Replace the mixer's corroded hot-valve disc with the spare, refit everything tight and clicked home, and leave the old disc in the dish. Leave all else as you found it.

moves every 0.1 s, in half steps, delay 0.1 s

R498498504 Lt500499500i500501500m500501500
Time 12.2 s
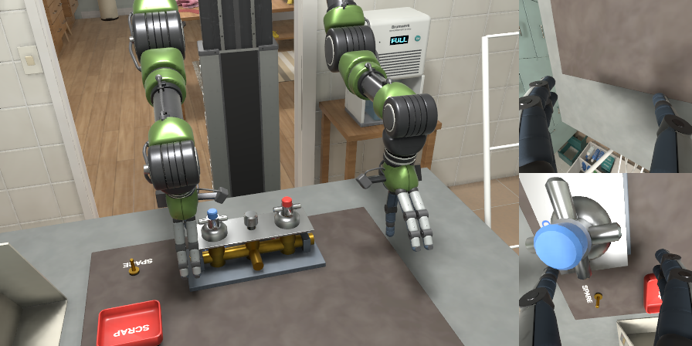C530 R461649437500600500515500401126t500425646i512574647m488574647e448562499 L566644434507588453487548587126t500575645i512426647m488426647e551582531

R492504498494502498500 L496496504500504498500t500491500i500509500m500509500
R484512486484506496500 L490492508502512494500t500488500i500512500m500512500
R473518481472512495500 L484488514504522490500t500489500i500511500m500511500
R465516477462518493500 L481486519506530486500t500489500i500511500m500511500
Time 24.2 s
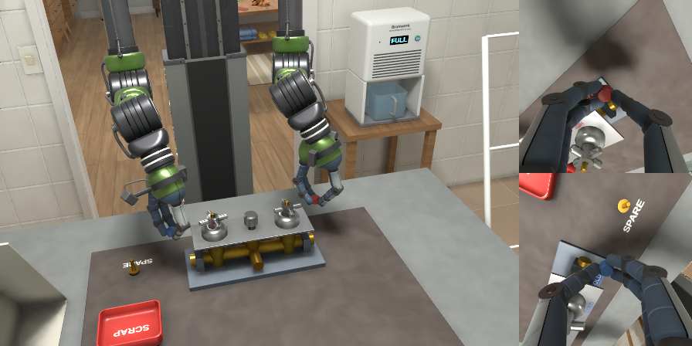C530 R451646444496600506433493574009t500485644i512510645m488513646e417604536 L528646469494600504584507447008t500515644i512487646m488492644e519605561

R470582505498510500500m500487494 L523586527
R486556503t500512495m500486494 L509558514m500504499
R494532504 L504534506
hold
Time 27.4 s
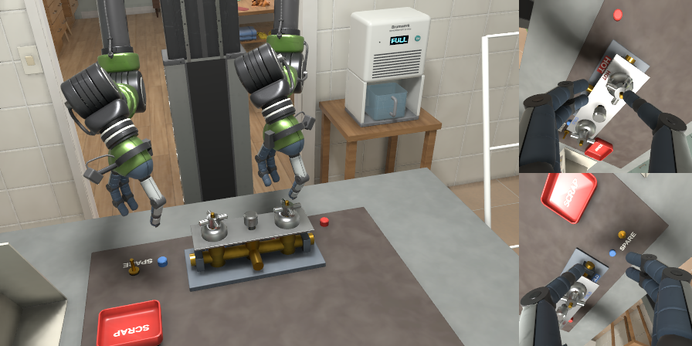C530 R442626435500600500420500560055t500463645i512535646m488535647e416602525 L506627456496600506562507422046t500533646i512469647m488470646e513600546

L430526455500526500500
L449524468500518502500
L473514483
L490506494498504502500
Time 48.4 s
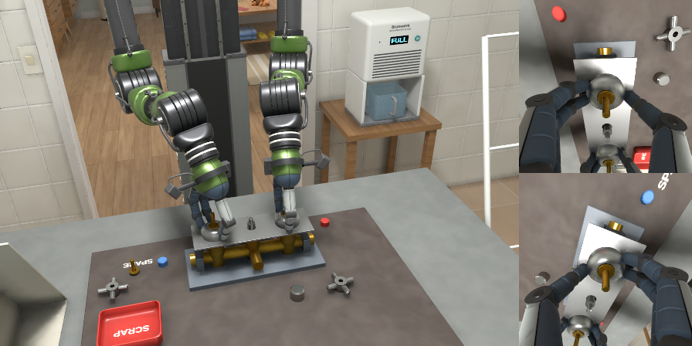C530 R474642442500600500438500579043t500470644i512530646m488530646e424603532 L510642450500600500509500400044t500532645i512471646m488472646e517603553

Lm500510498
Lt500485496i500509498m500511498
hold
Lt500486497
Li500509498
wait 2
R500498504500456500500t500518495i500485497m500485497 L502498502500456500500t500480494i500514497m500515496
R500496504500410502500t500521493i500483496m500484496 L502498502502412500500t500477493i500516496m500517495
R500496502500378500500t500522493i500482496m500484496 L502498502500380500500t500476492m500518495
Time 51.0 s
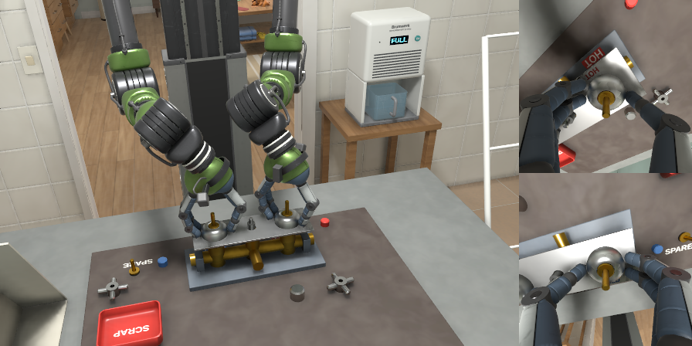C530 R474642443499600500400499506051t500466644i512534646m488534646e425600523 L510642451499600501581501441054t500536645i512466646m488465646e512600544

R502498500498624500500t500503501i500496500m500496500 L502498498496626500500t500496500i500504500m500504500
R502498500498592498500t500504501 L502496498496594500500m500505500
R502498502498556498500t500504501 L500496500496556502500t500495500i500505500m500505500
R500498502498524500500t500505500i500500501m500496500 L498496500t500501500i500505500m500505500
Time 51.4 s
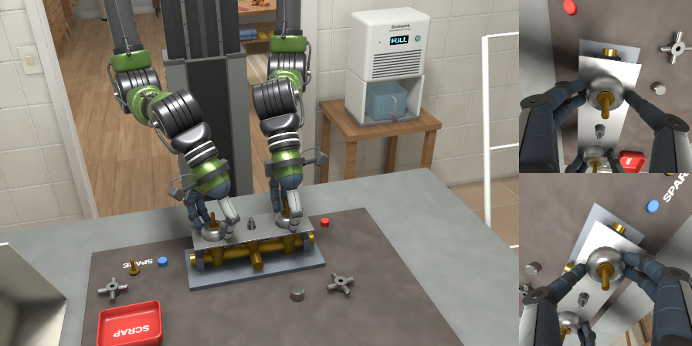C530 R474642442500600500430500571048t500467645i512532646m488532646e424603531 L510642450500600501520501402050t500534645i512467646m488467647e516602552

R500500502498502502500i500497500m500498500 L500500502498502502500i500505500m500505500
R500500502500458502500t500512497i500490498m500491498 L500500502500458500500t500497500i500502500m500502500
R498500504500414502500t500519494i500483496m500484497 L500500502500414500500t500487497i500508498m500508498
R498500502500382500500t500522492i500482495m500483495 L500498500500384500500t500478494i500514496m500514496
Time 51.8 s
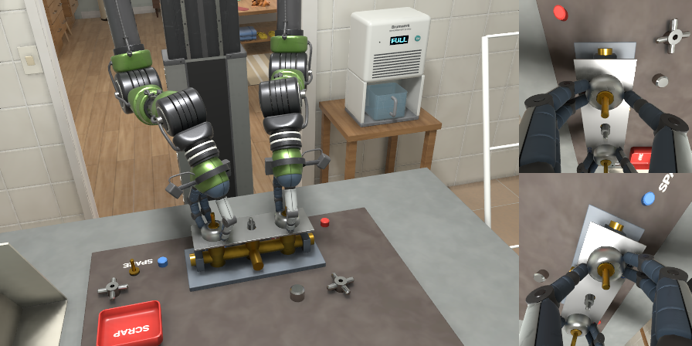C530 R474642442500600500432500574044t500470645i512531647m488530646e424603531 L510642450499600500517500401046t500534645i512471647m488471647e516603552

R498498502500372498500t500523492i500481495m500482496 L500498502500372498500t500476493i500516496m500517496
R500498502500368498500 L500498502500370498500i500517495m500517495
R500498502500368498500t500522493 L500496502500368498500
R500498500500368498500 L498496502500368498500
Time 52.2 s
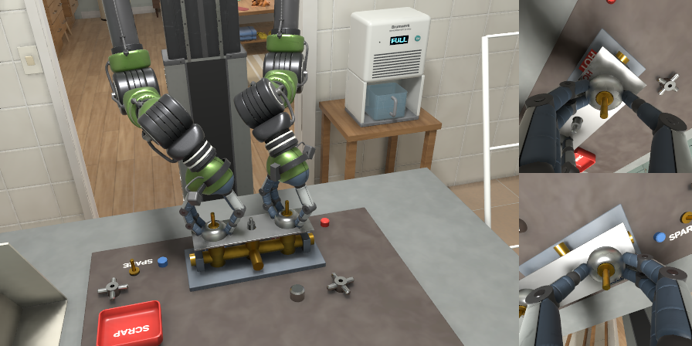C530 R474642443499600500400499509042t500471645i512530646m488529646e425600524 L510642450499600500579501438042t500530644i512472646m488472646e513600545

R500498500502374498500 L500496502500376498500
R502498500502408498500 L500496502502408500500
R502498500502444500500t500517495i500486497m500487497 L500496502502446500500t500483496i500513497m500513497
Rt500506499i500495499m500495499 L500496502502476500500t500494499i500504499m500504499
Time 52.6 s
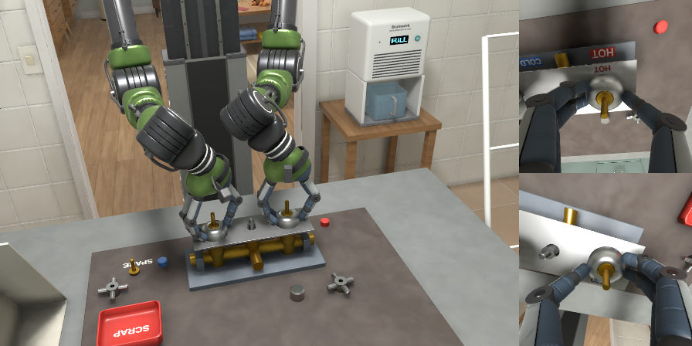C530 R474642443500600499420500440042t500471645i512530646m488529646e428595513 L510642450500600499600500507041t500530644i512472646m488472646e510594534

R502498502500496500500t500499500i500501500m500501500 L498496500500498500500t500501500i500499500m500499500
R502498502500540500500t500498500i500502500m500502500 L498498500500542500500t500502500i500498500m500498500
R502498500500586500500t500497500i500503500m500503500 L500498502500586500500t500503500i500497500m500497500
R500498502500618500500t500497500i500503500m500503500 L500498504500616500500t500503500i500496500m500496500
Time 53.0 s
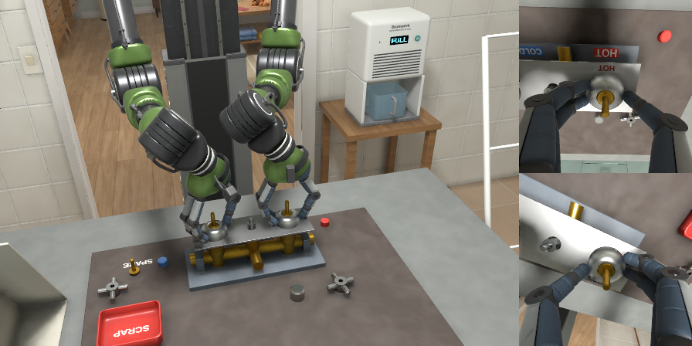C530 R474642442500600500422500437046t500469645i512532646m488532646e429594512 L510642450499600500600501510045t500533645i512470646m488471646e510594533

R500498504500628498500t500497500 L500498506498628500500t500502500
R500498504498630498500 L502498504498630500500
R500498504498630498500 L502498502496630500500i500498500m500497500
R502498502498630500500t500499500m500501500 L502498500496630500500
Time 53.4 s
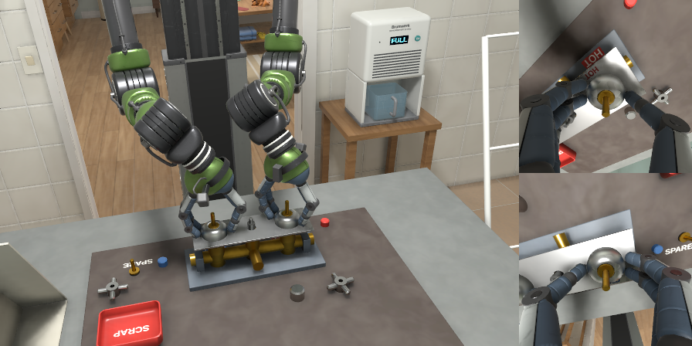C530 R474642442499600500400499496051t500466645i512534646m488534646e425600523 L510641450499600501586501449051t500535645i512467646m488468646e512600544

R502498500498624500500t500504500i500496500m500496500 L502500500496624502500t500496501i500504501m500504501
R502498500496592500500t500500501i500495500 L502498500496594502500
R502498502496554498500m500495500 L500498500496556502500t500496500
R500498502498524500500i500495500m500496500 L498498500498524500500t500501500i500505500m500505500
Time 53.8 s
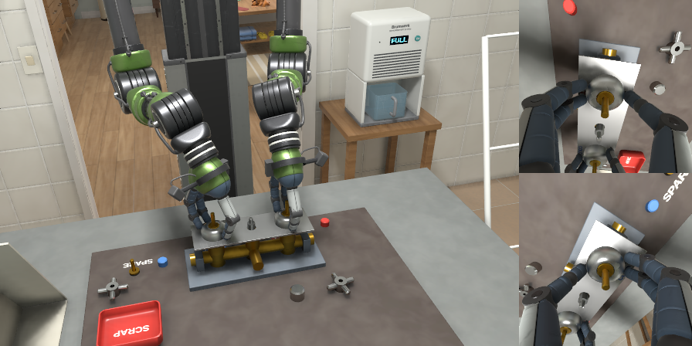C530 R474642442500600500430500571048t500467645i512532646m488532646e424603531 L510642450500600501520501402048t500533646i512468647m488469647e516602552

Rt500503500i500498500m500499500 L500500502500508500500t500492498i500506498m500506498
Rt500511498i500494499m500494499 Lt500484496i500512497m500512497
Rt500519495i500488497m500488497 Lt500477493i500517495m500517495
Rt500522493i500483496m500483496
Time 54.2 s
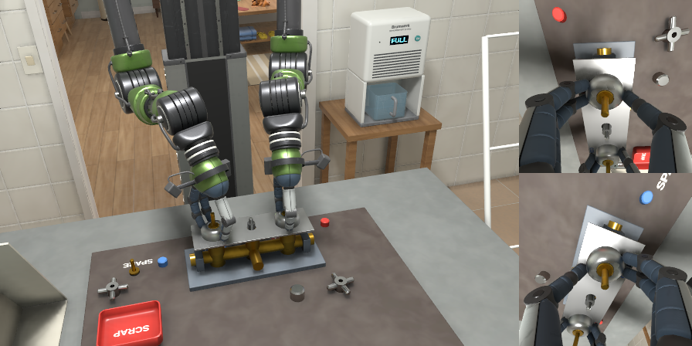C530 R474641442500600500438500579045t500468645i512530647m488530646e424603532 L510641450500600500509500400042t500531645i512471646m488471647e517603552

R500498502500492500500t500519494i500484496m500485496 L500498502500492500500i500518495m500518495
R498498504500456500500t500518495m500484496 L500498504500456500500t500482495i500516496m500516496
R498498504500414500500t500516496m500486497 L500498504500414500500t500484495i500515496m500515496
R498498504500384500500t500515496i500486497m500487497 L500498504500384500500t500484496i500514497m500514497
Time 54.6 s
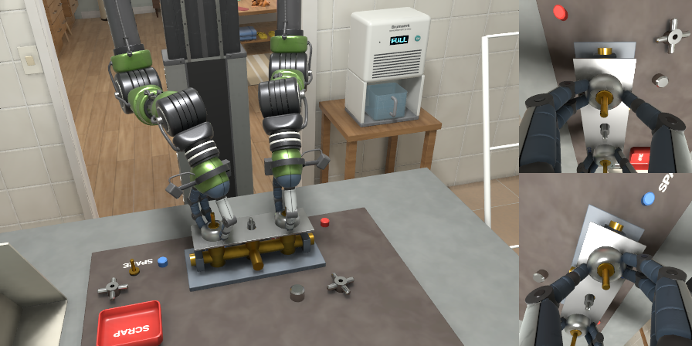C530 R474642442500600500432500573041t500471645i512529646m488529646e424603531 L510642450499600500517500401041t500529645i512471646m488472646e516602552

R498498502500372500500t500515496i500487497m500488497 L500498502500372500500t500485496i500513497m500513497
R500498502500368498500t500514497m500489498 L500498502500368498500i500512497m500512497
R500498502500366498500i500488498 L500498502500368498500
R500498500500366498500t500513497 L500498502502370498500t500486497m500511497
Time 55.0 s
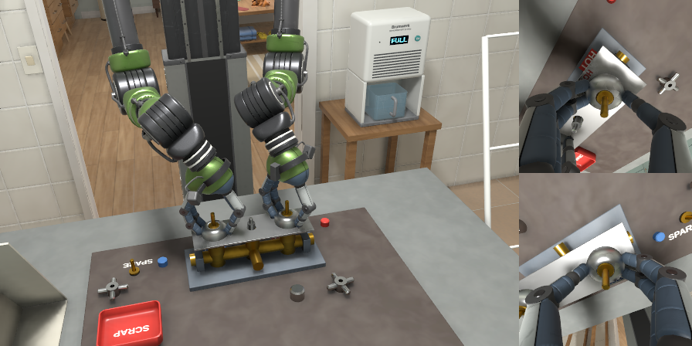C530 R474642443499600500400499510042t500470645i512529646m488528646e425600524 L510642450499600500579501438041t500530645i512472646m488472646e513600545

R502498502500374498500 L500498502502376498500
R502498502502406498500 L500498502502408498500i500511497
R502498502502444500500t500510498i500491498m500492498 L500498502500446500500t500489498i500508498m500508498
R502498502502474500500t500503499i500497499m500497499 L500498502500476500500t500496500i500503500m500503500
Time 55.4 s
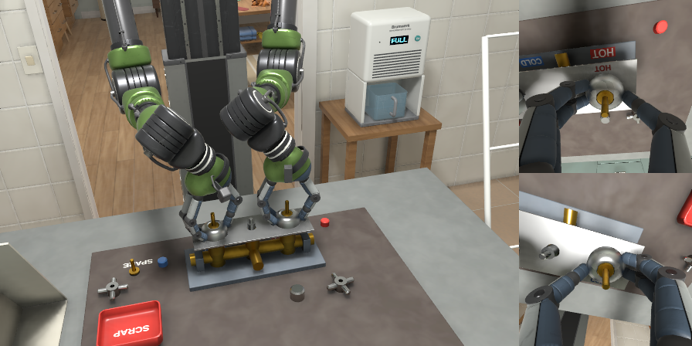C530 R474642443500600499420500440042t500470645i512529647m488529646e428595513 L510641450500600500600500507041t500530645i512472646m488472646e510594534

R502498502500496500500t500499500i500501500m500501500 L500498502500498500500t500501500i500499500m500499500
R502498502500540500500t500498500i500502500m500502500 L498498502500542500500t500502500i500498500m500498500
R502500502500586500500t500497500i500503500m500503500 L498500502500586502500t500503500i500497500m500497500
R500500504500616500500t500496500i500504500m500504500 L500498504500616500500t500504500i500496500m500495500
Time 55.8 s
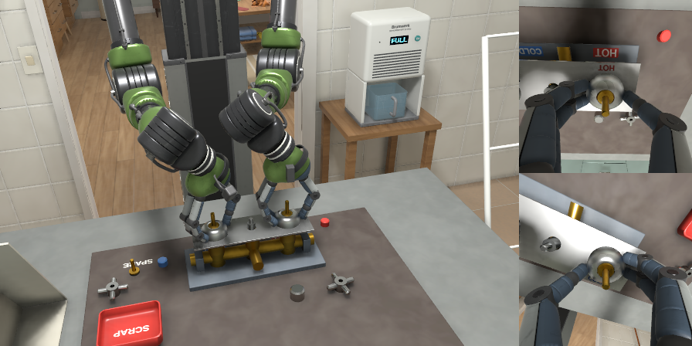C530 R474641442500600499425500434045t500469645i512531647m488530646e428594512 L510641450500600500599500515044t500532645i512470647m488471647e510594533

R500498504500628500500 L502498504498628500500
R500498504500630498500t500498500 L502498504498630500500i500497500
R502498502498630498500i500502500 L502498502498630500500t500500499m500497500
R502498502498630498500m500501500 L502498500496630500500t500500501i500498500m500498500
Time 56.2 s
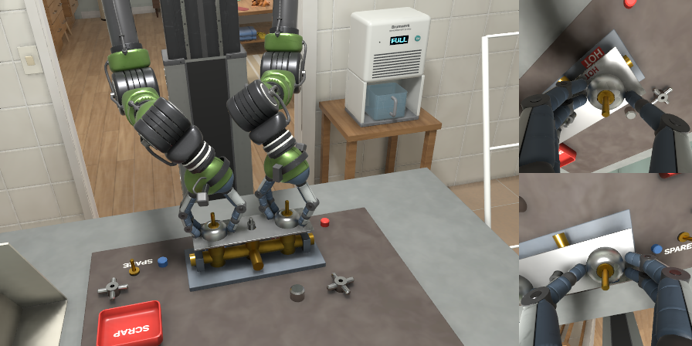C530 R474642442499600500400499506052t500465645i512534647m488534646e425600523 L510641450499600501580501440052t500536645i512467647m488467647e513600544

R502498502498624500500t500504500i500496500m500496500 L500498500496624500500t500496500i500504500m500504500
R502498502498592500500i500495500 L502498500496592502500t500496501i500505500
R502498502496554500500t500504500m500495500 L500498500496556502500t500495500m500505500
R500498500498524500500t500504500i500495500m500495500 L500498500t500495500i500505500m500505500
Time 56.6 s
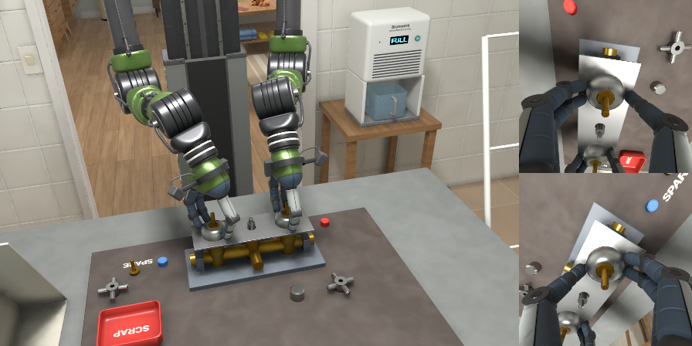C530 R474641443500600501430500571048t500467645i512533647m488532646e424603531 L510641450500600501520501402049t500534645i512468647m488468647e516602552

R498500502498502500500t500504500i500495500 L500500502500502500500t500499500i500501500m500501500
R498500502500458500500t500501500i500498500m500499500 L500500502500458500500t500495499i500504499m500504499
R498500502500414502500t500506499i500495499m500496499 L500500502502414500500t500490497i500508498m500508498
R498500502500382502500t500512497i500492498m500492498 L500500502500382500500t500486496i500511497m500511497
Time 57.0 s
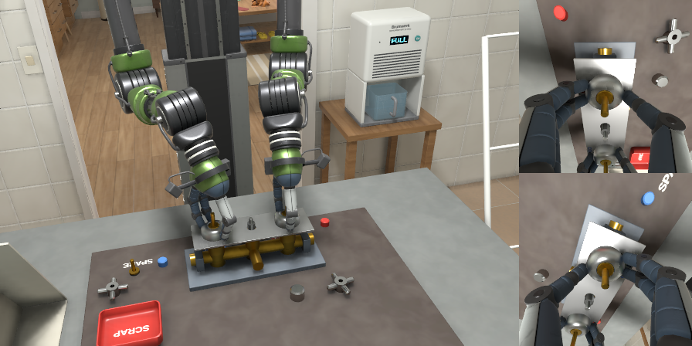C530 R474641443500600500436500577044t500469645i512530647m488529646e424603531 L510641450500600500512500401045t500532646i512470647m488470647e516602552

R500500500500370500500t500514497i500490498m500491498 L500498502500372500500i500509498m500509498
R500498500500368498500t500514496i500489497m500490498 L500498502500370498500t500486497i500510498m500510498
R500498500500368498500t500513497 L500498502500370498500
R500498500500368498500 L498498502500370498500
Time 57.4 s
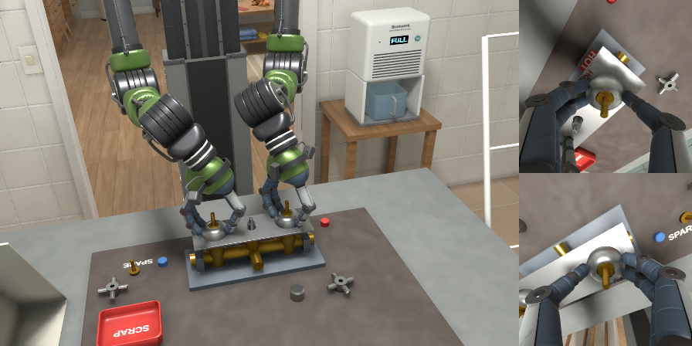C530 R474642443499600499400499509041t500470645i512529647m488528646e425600524 L510642450499600500579501438042t500530645i512471646m488471646e513600545

R500498500502374498500 L498496502500376498500
R502498500502406498500 L500496502502408500500
R502498500502444500500t500510498i500491498m500493499 L500498502502444500500t500490498i500507499m500507499
R502498502500474500500t500503500i500497500m500497500 Lt500496500i500503500m500502500
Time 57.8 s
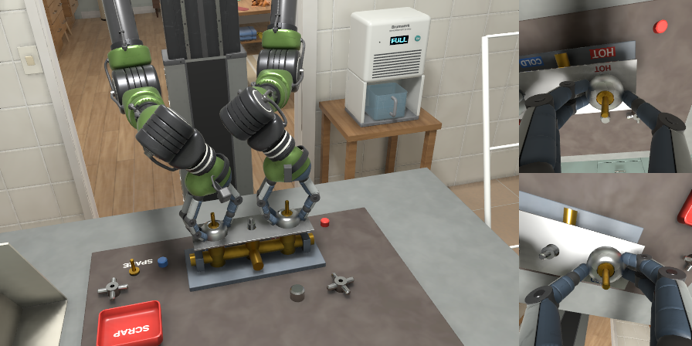C530 R474642443500600499420500441041t500470645i512529646m488528646e428595513 L510641450500600499600500506042t500530645i512471646m488472646e510594534

R502498502500496500500t500499500i500501500m500501500 L498498502500498500500t500501500i500499500m500499500
R502498502500540500500t500498500i500502500m500502500 L498498502500542500500t500502500i500498500m500498500
R502498500500584500500t500497500i500503500m500503500 L500498502500586500500t500503500i500497500m500497500
R500498502500616500500t500496500i500504500m500504500 L500498502500616500500t500503500i500496500m500496500
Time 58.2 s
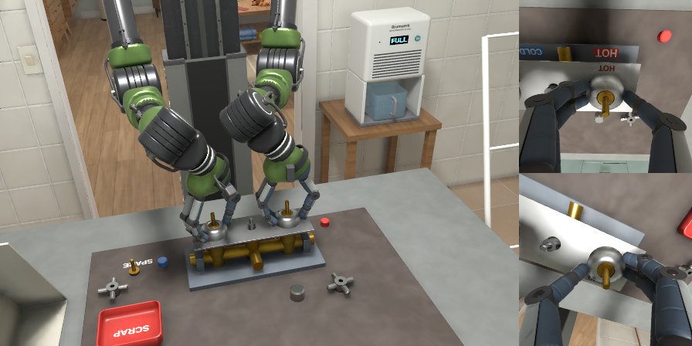C530 R474641442500600499422499438045t500468645i512531647m488530646e429594512 L510641450500600500600500510045t500533645i512470646m488470646e510594533

R500498504500626498500m500503500 L500498504498628500500
R500498504500630498500 L500498504498630500500i500497500m500497500
R502498504498630498500m500502500 L502498502498630500500
R502498502498630498500i500501500m500502500 L502498500498630500500
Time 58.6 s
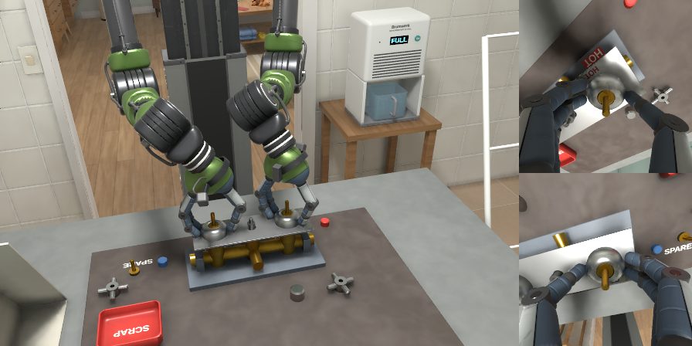C530 R473642442499600501400499506052t500465645i512534647m488533646e425600523 L510641450499600501580501440052t500535645i512466646m488467646e512600544

R502498502498624500500t500504500i500496500m500496500 L502498500496624500500t500496500i500504500m500504500
R502498500496592500500i500495500 L502498500496592502500t500495500i500505500m500505500
R502498500496554500500t500504500 L502498500496556502500t500495500
R500498502498524500500t500504500i500495500m500495500 L500498500t500501500i500505500m500505500
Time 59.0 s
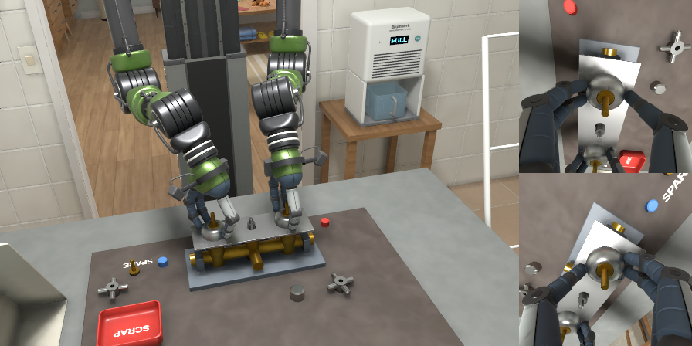C530 R474641442500600501430500571048t500467645i512532647m488532646e424603531 L510641450500600501520501402048t500533646i512468646m488468646e516602552

Rt500504500i500499500 Lt500498500i500501500m500502500
Rt500502500i500498500m500499500 Lt500492498i500505499m500505499
R500500502t500507499i500494499m500496499 Lt500487497i500509498m500509498
Rt500513497i500490498m500492498 Lt500487496i500510497m500511497
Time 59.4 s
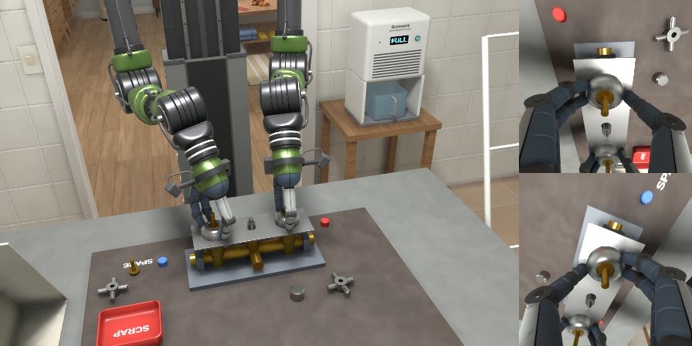C530 R474641442500600500438500578044t500468645i512530647m488529647e424603532 L510641450500600500509500400043t500530645i512470646m488470647e517603552

R500500502500492500500t500514497m500491498 L500498502500494500500t500487497i500512498m500512498
R498500502500456500500t500514496i500488497m500490498 L500498504500456500500
R498500502500414500500m500490498 L500498504500414500500
R498500502500384500500 L500498502500384500500
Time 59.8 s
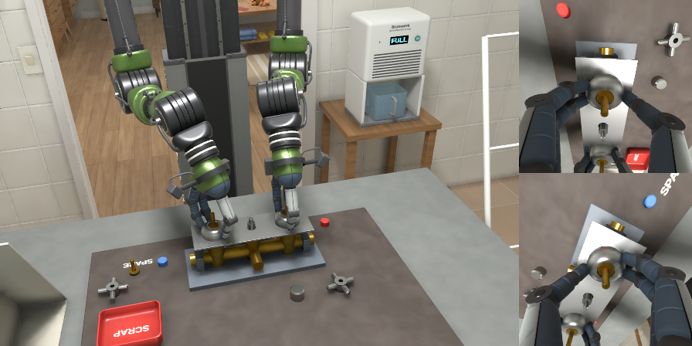C530 R474641442500600500427500569041t500470645i512529647m488528646e424603531 L510641450499600500523500403042t500530645i512471646m488471647e516602552

R498498502500372500500 L500498502500372500500
R498498502500368500500 L500500502500370498500
R500498500500368498500 L500500502500368498500
R500498500500368498500 L500498502502370498500
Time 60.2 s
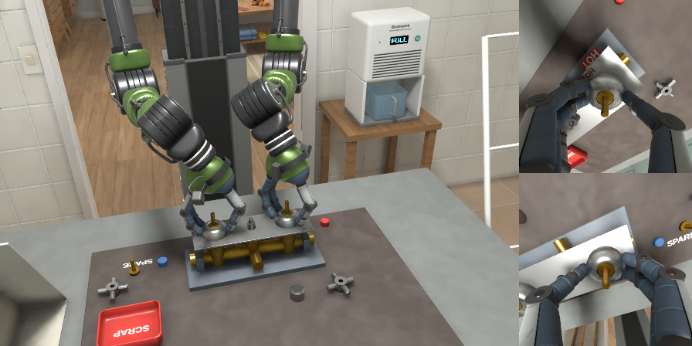C530 R474641443499600500400499509041t500470645i512529646m488528646e425600524 L510641450499600500579501438042t500530645i512471647m488472647e513600545

R500498500500374498500 L500498502502376500500
R502498500502406498500 L500498502502408498500
R502498500502444500500t500510498i500491498m500493498 L500498502502446498500t500489497i500507498m500507498
R502498502502474500500t500503500i500497500m500497500 L500498502500476500500t500496499i500503499m500503499
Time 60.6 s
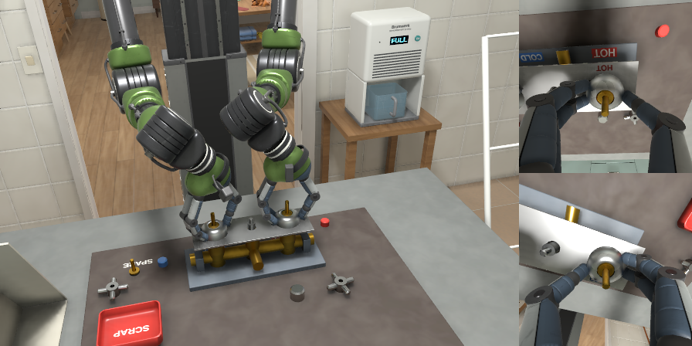C530 R474641443500600499422500437041t500470645i512529646m488528646e428595513 L510641450500600500599500511042t500530645i512471647m488472647e510594534

R502498502500496500500t500499500i500501500m500501500 L498498502500498500500t500501500i500499500m500499500
R502498502500540500500t500498500i500502500m500502500 L498500502500542500500t500502500i500498500m500498500
R502500500500584500500t500497500i500503500m500503500 L500500502500586500500t500503500i500497500m500497500
R500500502500616500500t500496500i500504500m500504500 L500498504500616500500t500504500i500496500m500495500
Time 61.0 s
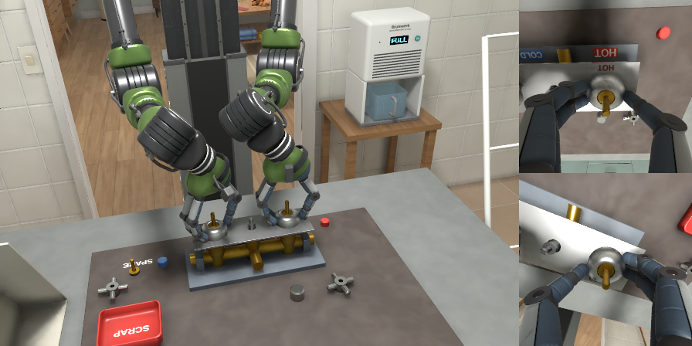C530 R474641442500600500418500443046t500467645i512531647m488530646e429594512 L510641450500600500600500503046t500533645i512470647m488470647e510594533

R500498504500626500500 L500498504498628500500t500504500i500495500m500494500
R500496504498630498500i500503500m500504500 L500496504498630500500m500496500
R502498504498630498500 L502498502498630500500
R502498502498630498500 L502498500496630500500i500499500
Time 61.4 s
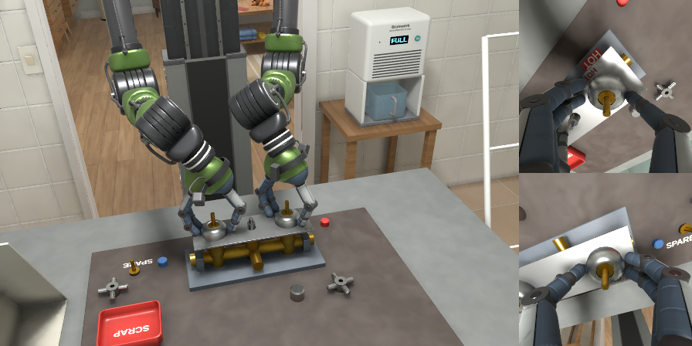C530 R474641442499600501401499516052t500464645i512534647m488534646e425600523 L510641450499600501574501432055t500537645i512465647m488465647e512600544

R502498500498624500500t500504500i500496500m500496500 L502498500496624502500t500496500i500504500m500504500
R502498500496592500500i500495500 L502498500496592502500t500495500i500505500m500505500
R502498500496556500500t500504500i500495500m500495500 L502498500496554502500i500505500
Rt500504500i500495500m500495500 L500498500498524502500t500495500i500505500m500505500
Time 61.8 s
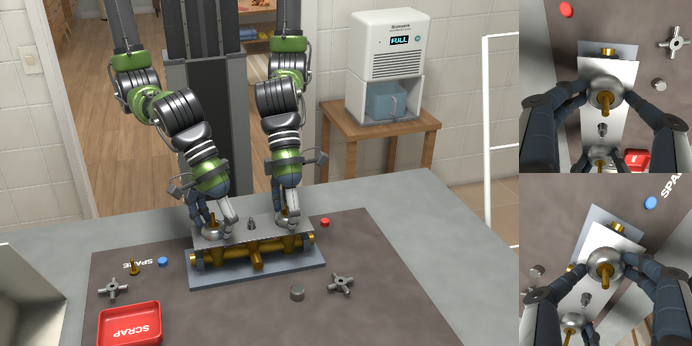C530 R474641442500600500433500574047t500467645i512531647m488532646e424603531 L510641450500600500515500401049t500533645i512468647m488468647e516602552

R500498502500502500500t500504500i500496500m500495500 L500500502500502500500t500495500i500505500m500501500
R498500504500458500500t500502500i500498500m500499500 L500500502500458500500t500499500i500501500
R498500504500414502500t500507499i500494499m500496499 L500500502500414500500t500496499i500504499m500504499
R498500502500382500500t500512497i500490497m500492498 L500500502500384500500t500491497i500507498m500509498
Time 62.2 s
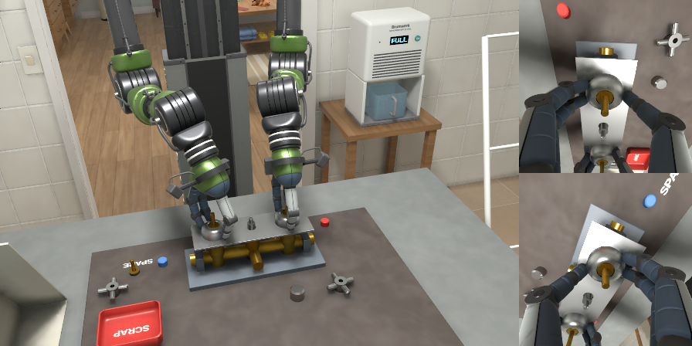C530 R474641442500600500427500569044t500468645i512530647m488529647e424603531 L510641450499600500523500403045t500532645i512470647m488469647e516602552

R500498500500372500500t500514496i500490497m500491498 L498498502500372500500t500486497i500510498m500511498
R500498500500368498500t500515496i500489497m500491498 L500498502500370498500m500509498
R500498500500368498500t500514497 L500496502500368498500t500486497m500509498
R500496500500368498500m500490498 L498496502502368498500i500509498
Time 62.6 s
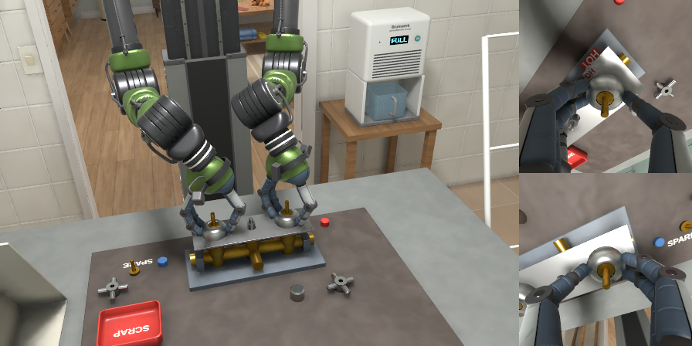C530 R474641443499600500400499499041t500470645i512529646m488528646e425600524 L510641450499600500584501446042t500530645i512471646m488471646e513600545

R500496500500374498500i500488498 L498498502502376500500
R502496500502406498500 L500496502502408500500
R502496500502442500500t500510498i500491499m500493499 L500496502500446498500t500490498i500507499m500507499
Rt500503499i500497499m500498499 L498498502500476500500t500497500i500502500m500502500
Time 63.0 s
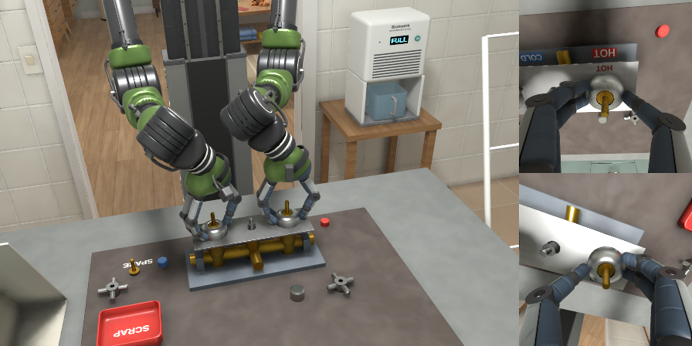C530 R474641443500600499420500441041t500470645i512529647m488528646e428595513 L510641450499600500600501507042t500530645i512471646m488472646e510594534

R502498502500496500500t500499500i500501500m500501500 L498498502500498500500t500501500i500499500m500499500
R502498502500540500500t500498500i500502500m500502500 L500498502500542502500t500502500i500498500m500498500
R502498500500584500500t500497500i500503500m500503500 L500498502500586500500t500503500i500496500m500496500
R500498502500616500500t500496500i500504500m500504500 L500498502500616500500t500503500i500496500m500496500
